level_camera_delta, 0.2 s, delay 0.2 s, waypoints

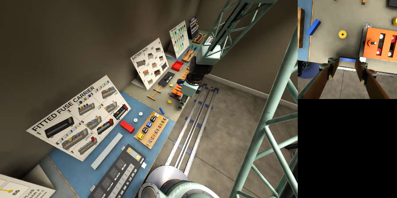R 256 631 429, 0 100 0, 56 0 83, 57. Base. Camera 1513, 0 80 60, 100 0 0

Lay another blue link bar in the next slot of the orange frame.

R500489500499502500491 B499500500
